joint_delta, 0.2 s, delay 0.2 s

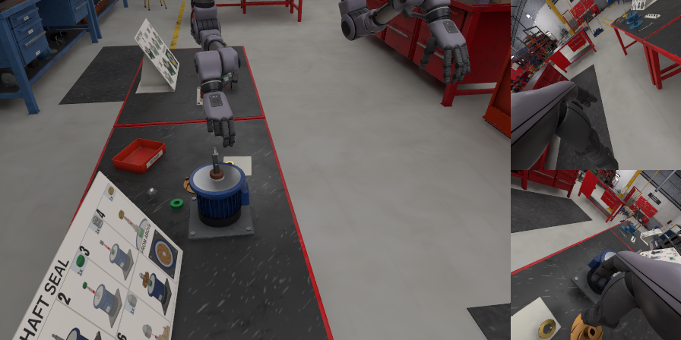R joints -17 -1 109 0 -55 -2, 381 -263 966, 0 0 -100, 100 2 0, 52, tips 15 13 124, 24 80 126, 5 80 125, -11 40 66, -27 38 59. L joints 14 12 109 11 -86 4, 532 326 1150, 0 0 -100, -100 0 0, 96, tips 15 12 123, 26 -105 124, 5 -106 125, -16 -106 122, -40 -102 103. Torso joints 699. Base. Camera 1353 -480 1520, -79 25 -56, 31 95 -1

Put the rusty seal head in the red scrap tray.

R618534515487361571501t499500500i500500500r500500500l500500500 L501500499500500500500 B500500500
